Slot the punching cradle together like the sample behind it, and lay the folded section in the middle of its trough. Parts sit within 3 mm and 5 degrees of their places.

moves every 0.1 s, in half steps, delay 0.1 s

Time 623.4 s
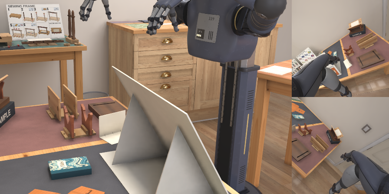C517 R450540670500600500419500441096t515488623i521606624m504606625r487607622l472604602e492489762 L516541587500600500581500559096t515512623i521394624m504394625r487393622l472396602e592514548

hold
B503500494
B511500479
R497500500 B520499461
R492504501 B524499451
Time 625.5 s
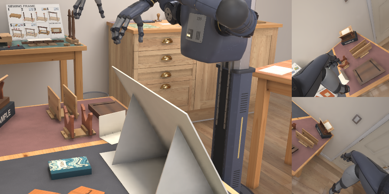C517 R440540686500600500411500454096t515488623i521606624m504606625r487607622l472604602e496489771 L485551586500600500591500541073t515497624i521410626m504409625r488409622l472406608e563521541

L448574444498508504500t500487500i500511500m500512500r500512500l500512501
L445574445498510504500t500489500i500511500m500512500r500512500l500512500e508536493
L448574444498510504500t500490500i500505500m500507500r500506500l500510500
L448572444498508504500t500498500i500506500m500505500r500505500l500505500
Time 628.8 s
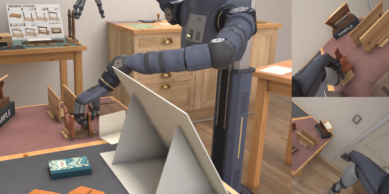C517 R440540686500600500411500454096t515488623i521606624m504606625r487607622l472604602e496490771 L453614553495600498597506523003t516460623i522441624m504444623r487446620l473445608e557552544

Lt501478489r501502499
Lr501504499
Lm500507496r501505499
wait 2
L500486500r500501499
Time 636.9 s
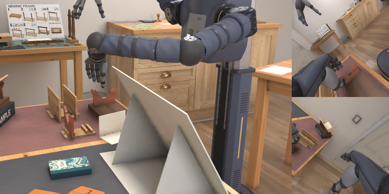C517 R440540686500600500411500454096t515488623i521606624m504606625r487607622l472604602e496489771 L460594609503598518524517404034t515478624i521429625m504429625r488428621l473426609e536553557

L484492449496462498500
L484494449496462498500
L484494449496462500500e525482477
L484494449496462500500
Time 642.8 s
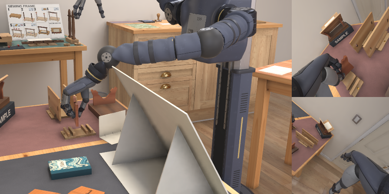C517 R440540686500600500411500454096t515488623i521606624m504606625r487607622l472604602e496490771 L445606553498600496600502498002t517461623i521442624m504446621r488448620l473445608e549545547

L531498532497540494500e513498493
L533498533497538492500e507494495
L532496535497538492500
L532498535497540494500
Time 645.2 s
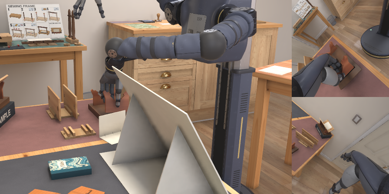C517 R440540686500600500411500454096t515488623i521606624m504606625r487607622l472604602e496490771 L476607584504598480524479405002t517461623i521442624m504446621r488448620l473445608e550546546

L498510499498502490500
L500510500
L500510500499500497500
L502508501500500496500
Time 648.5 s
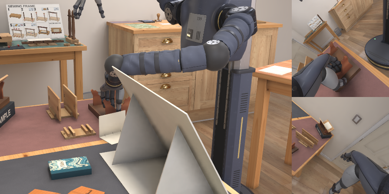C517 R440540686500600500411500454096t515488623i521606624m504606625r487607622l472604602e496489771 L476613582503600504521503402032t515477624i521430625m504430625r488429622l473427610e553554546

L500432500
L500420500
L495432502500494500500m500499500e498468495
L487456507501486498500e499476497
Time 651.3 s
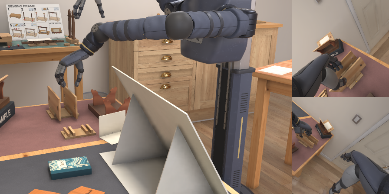C517 R440540686500600500411500454096t515488623i521606624m504606625r487607622l472604602e496490771 L431594601495600498598506521031t515476624i521431625m504430625r488429622l473427610e527534565

L499514502500498500500
L500504500
hold
hold
L500514500t500495500i500504500m500505500r500505500l500504500e496502503
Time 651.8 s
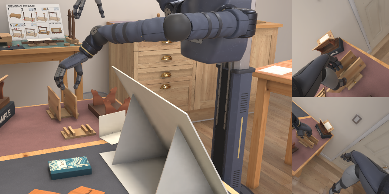C517 R440540686500600500411500454096t515488623i521606624m504606625r487607622l472604602e496490771 L430597602495600498597506523031t515476624i521431625m504430625r488429622l473427610e525536566

L500530500l500509500e495506504
L500538500i500504500m500505500r500505500l500505500e498518504
L500534500t500496500i500504500m500505500r500505500l500505500e495520504
L501524498500498500500t500496500i500504500m500505500
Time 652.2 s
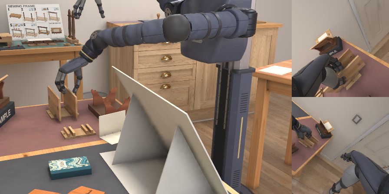C517 R440540686500600500411500454096t515488623i521606624m504606625r487607622l472604602e496490771 L430602602495600498597506522022t515472624i521434625m504434625r488434622l472434610e525538567

L501514498t500496500i500504500
Lt500495498m500502499
Lt500499500m500501500
Lt500495498i499503499m500502499
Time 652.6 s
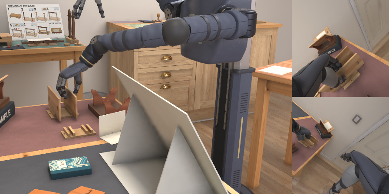C517 R440540686500600500411500454096t515488623i521606624m504606625r487607622l472604602e496490771 L430605601495600498597506523013t515467624i521439625m504439625r488438622l472436610e525540568

Lt501490497i499506498m500503499
Lt499495501i500504500m500506499r499505500l500506500
Lt502485496i500509497m501509496r499506499l501507499
Lt502483493i501509496m501509495r500507499l501508498
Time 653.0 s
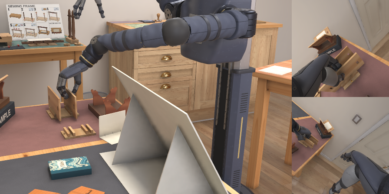C517 R440540686500600500411500454096t515488623i521606624m504606625r487607622l472604602e496490771 L430605601495600498597506523004t515461623i521442625m504444624r487440622l472439610e525540568

Lt502481491m501509495r501506498
Lt501483492m500509495
Li499509497
hold
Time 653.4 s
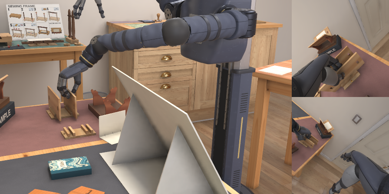C517 R440540686500600500411500454096t515488623i521606624m504606625r487607622l472604602e496490771 L430605601495600498597506523000t517459623i523442624m504446623r488447620l473445608e525540567

Lm501508495
hold
hold
L500486500
L502470501
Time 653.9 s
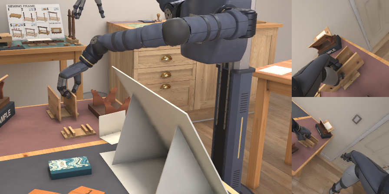C517 R440540686500600500411500454096t515488623i521606624m504606625r487607622l472604602e496490771 L430605601495600498597506523000t517460623i522442624m504446622r488447620l473445608e525540567

L511454501497500505500
L522446500494500512500
L543438504490500520500
L559432504486500527500
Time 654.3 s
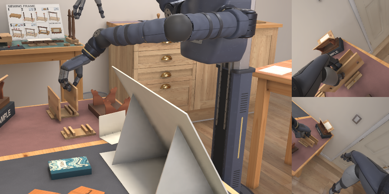C517 R440540686500600500411500454096t515488623i521606624m504606625r487607622l472604602e496490771 L432597602491599496597510523000t517460623i522442624m504446622r488447620l473445608e527536564

L568440504485500533500e545474456
L570452505484500535500e543486461
L571468507482500534500e537502468
L571486507482500534500e532516474
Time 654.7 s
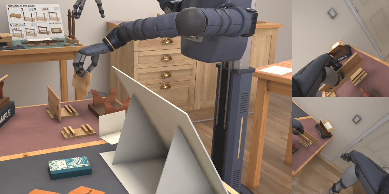C517 R440540686500600500411500454096t515488623i521606624m504606625r487607622l472604602e496489771 L445584602468594485592534521000t517460623i522442624m504446622r488447620l473445608e536530555

L570498505482500534500e527526478
Re500502500 L570506505482500534500e523536482
Re498500499 L570516505484500535500e518544487
L569524507484500535500e514552491
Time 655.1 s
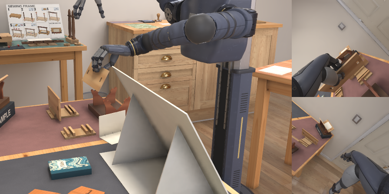C517 R440540686500600500411500454096t515488623i521606624m504606625r487607622l472604602e496490771 L459582603446580474580559515000t517460623i522442624m504446622r488447620l473445608e543536550

L567534506482500534500e508556497
L563542504483500532500e513572500
L556546505487500529500e526592502
L546548503488500523500e537596503
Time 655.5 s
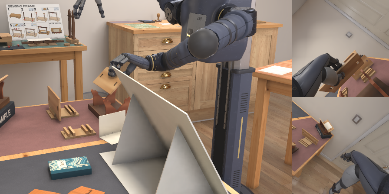C517 R440540686500600500411500454096t515488623i521606624m504606625r487607622l472604602e496490771 L473587603428560466562578507000t517460623i522442624m504446622r488447620l473445608e545548549

L528544503493500514500e535576502
L511536501e528552503
L502520501e517528502
hold
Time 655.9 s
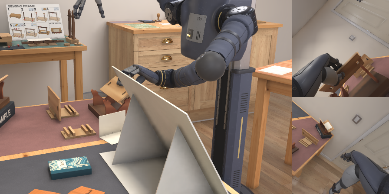C517 R440540686500600500411500454096t515488623i521606624m504606625r487607622l472604602e496490771 L479596604422550463553585502000t517460623i522442624m504446622r488447620l473445608e552565550

hold
hold
L501506498499502502500
L503510499498504504500
L504512500500502504500
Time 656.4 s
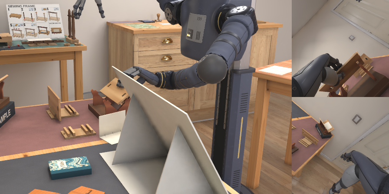C517 R440540686500600500411500454096t515488623i521606624m504606625r487607622l472604602e496490771 L479597604421550463553585502000t517460623i522442624m504446622r488447620l473445608e553566550

L504510500500502504500
hold
hold
hold
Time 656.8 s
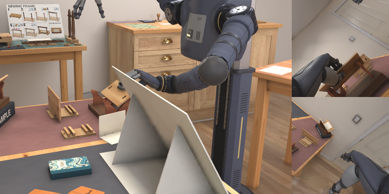C517 R440540686500600500411500454096t515488623i521606624m504606625r487607622l472604602e496490771 L480599604419547464550586501000t517460623i522442624m504446622r488447620l473445608e554567550

L500500500
L502502501
L504504502
L504504502
L502504501501500498500e512510499
L498502499503500495500e517512498
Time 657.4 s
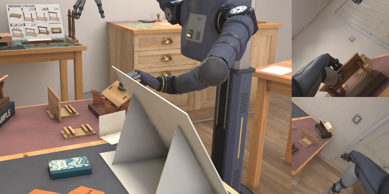C517 R440540686500600500411500454096t515488623i521606624m504606625r487607622l472604602e496490771 L480600604419547464550586501000t517460623i522442624m504446622r488447620l473445608e554568550

L497500496506500489500e514502494
L496498498507500481500
L498496499509500478500
L498498499510500480500
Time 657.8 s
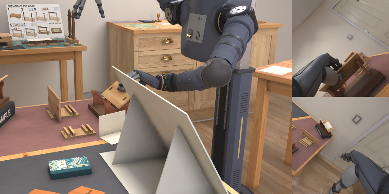C517 R440540686500600500411500454096t515488623i521606624m504606625r487607622l472604602e496490771 L480601604424555466557582504000t517459623i522442624m504446622r488447620l473445608e557568549

L498498499506500488500
hold
L500500500
hold
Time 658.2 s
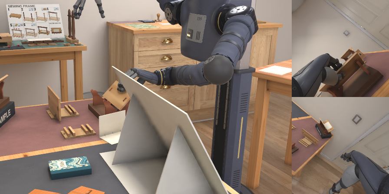C517 R440540686500600500411500454096t515488623i521606624m504606625r487607622l472604602e496490771 L480601604430564469565575507000t517460623i522442624m504446622r488447620l473445608e558566548

hold
Lt500491497i499505499m500504498
L502498501t500501500i500501500m500501500
Lt500502500i500499500m500499500r500498500l500498500
Lt500502500i500497500m500497500r500497500l500497500
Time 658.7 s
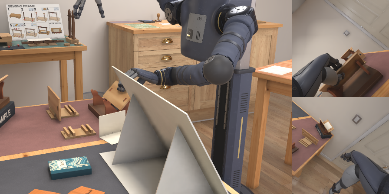C517 R440540686500600500411500454096t515488623i521606624m504606625r487607622l472604602e496490771 L480600604429564469565576507003t517461623i522442625m504445623r488448620l473445608e558566548

Lt500502500i500496500m500496500r500495500l500495500
Lt499509500i500491500m500491501r500490501l499491501
Lt499512501m500489502r500489501l499489501
Li499494500m500491502r500489501l500489501
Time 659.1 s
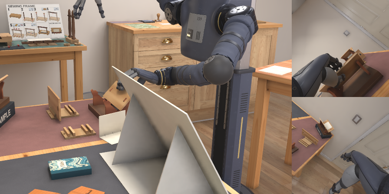C517 R440540686500600500411500454096t515488623i521606624m504606625r487607622l472604602e496490771 L480600604429564469565576507015t516467623i522435625m504439623r488439620l473438608e558566548

Lt499506501i499497501m500494502r499493501l500492501
Lm500497501
L502498501r500498501l500498500
L515488506t500501500
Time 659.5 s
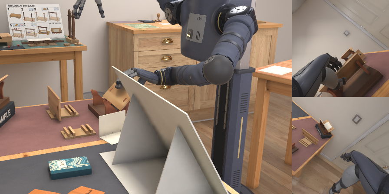C517 R440540686500600500411500454096t515488623i521606624m504606625r487607622l472604602e496490771 L480600604429564469565576507030t515475624i521431626m504431625r487431621l472428610e558566548

L528472510r500499500
L535454516e501488494
L529440513501500498500e495476493
L503436506503500495500e488466494
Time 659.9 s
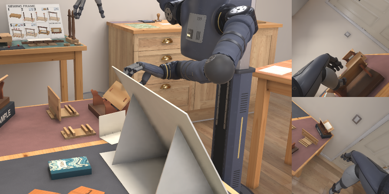C517 R440540686500600500411500454096t515488623i521606624m504606625r487607622l472604602e496490771 L486593606429564469565576507031t515476624i521431626m504430625r487430622l472428609e558565547

L474446498505500491500
L438466490507500481500
L410486482511498474500e470456502
L396494479514498469500e462452507
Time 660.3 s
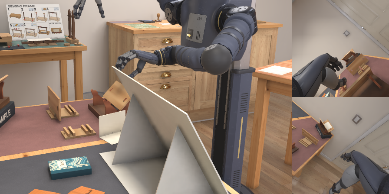C517 R440540686500600500411500454096t515488623i521606624m504606625r487607622l472604602e496490771 L478584605437572472573568511031t515476624i521431626m504430625r487429622l472428609e555557546

L389496480515500467500e458450512
L387496479515500467500
L387496479515500467500
L387502479518500466500e443466536
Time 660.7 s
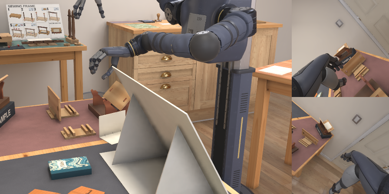C517 R440540686500600500411500454096t515488623i521606624m504606625r487607622l472604602e496490771 L455584602456588480587547517031t515476624i521431626m504430625r487429622l472428609e546548549

L385508478517500468500e438472545
L388518478514498469500e432482557
L393530480514498469500e428492569
L404536481512500472500e435502572
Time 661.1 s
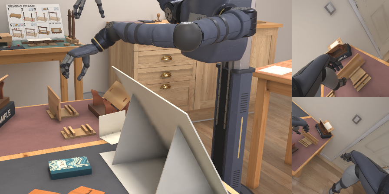C517 R440540686500600500411500454096t515488623i521606624m504606625r487607622l472604602e496489771 L432587598480597490595522522031t515476624i521431626m504430625r487429622l472428609e533542558

L414538482509500478500e441510578
L442538486507500486500e453512564
L470536493504500493500e472516542
L489524494
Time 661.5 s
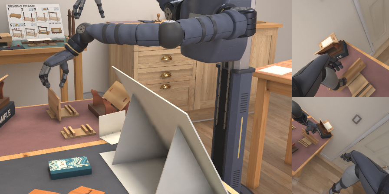C517 R440540686500600500411500454096t515488623i521606624m504606625r487607622l472604602e496489771 L418594595494600498597506523031t515476624i521431626m504430625r487429622l472428609e521543573

hold
L499500497500498500500
hold
L500500500
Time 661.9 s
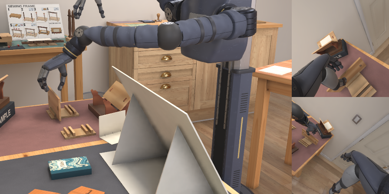C517 R440540686500600500411500454096t515488623i521606624m504606625r487607622l472604602e496489771 L417596595495600498597505523031t515476624i521431626m504430625r487429622l472428609e519544576

L500502500t500497500i500505500m500504500r500503500l500503500
L501514498t500496500i500507500m500505500r500505500l500505500
L500528500t500496500i500507500m500505500r500505500l500505500
L500536500t500496500m500505500r500505500l500505500
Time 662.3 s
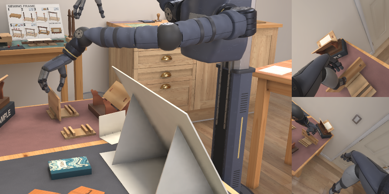C517 R440540686500600500411500454096t515488623i521606624m504606625r487607622l472604602e496489771 L417598595495600498597505524023t515473624i521436626m504434625r487433622l472431609e519545576

L500536500t500496500m500504500r500505500l500505500
L501526498t500496500i500501500
L501516498t499500500i500502500
Lt500494498i499505498m500503499
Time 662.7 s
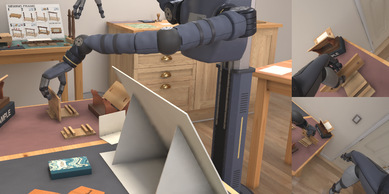C517 R440540686500600500411500454096t515488623i521606624m504606625r487607622l472604602e496489771 L417605595495600498597505524015t515469624i521439626m504439625r487438622l472437609e519549577

Lt500499500i500500499m500501500
hold
Lt500501501i500497501m500499500
Lm500499500
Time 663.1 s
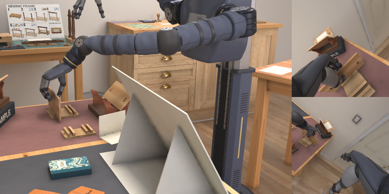C517 R440540686500600500411500454096t515488623i521606624m504606625r487607622l472604602e496489771 L417605595495600498597505524013t515467624i521440625m504440625r487439622l472437609e519549577

Lt500494500i500504500m500506499r500506499l500506499
Lt503482495i500509497m501509496
Lt503481494i500509497m501509496r500506499l501506499
Lt504479491i500509496m501509495r501504499l501504500
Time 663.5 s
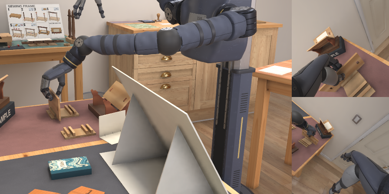C517 R440540686500600500411500454096t515488623i521606624m504606625r487607622l472604602e496489771 L417605595495600498597505524002t516461623i521442625m504445623r487444621l472442608e519549577

Lt503478489m500509495
hold
Lr500501500
Lt502480490
Lt502480491
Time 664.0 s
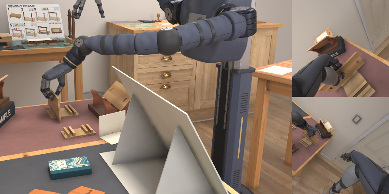C517 R440540686500600500411500454096t515488623i521606624m504606625r487607622l472604602e496489771 L417605595495600498597505523000t517459622i522442624m504445623r488447620l473445608e519549577

hold
L502500501
hold
L500500500
hold
L500496500
